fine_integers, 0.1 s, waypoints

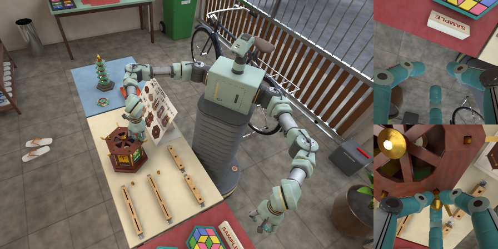R 484 -350 231, 0 0 -100, -80 60 0, 8, tips 0 -11 145, 11 6 145, -10 6 146. L 629 369 305, 0 0 -100, 28 -96 0, 34, tips 0 25 147, 22 -13 147, -21 -13 147. Base. Camera 1066 175 1241, -60 -25 -76, -46 89 7
48436,-35016,23146,-14065,28087,-45,782,0,-1089,14515,1109,623,14547,-1043,618,14551,62861,36872,30529,-31073,-4463,9,3423,0,2534,14705,2170,-1260,14650,-2140,-1275,14680,0,0,0

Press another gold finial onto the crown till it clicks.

48450,-35012,21931,-14098,28163,1,1883,0,1076,13136,-1857,-912,12167,1936,-918,12250,62850,36901,30526,-31124,-4468,-37,3433,0,2543,14704,2198,-1207,14725,-2145,-1290,14675,0,-1,1
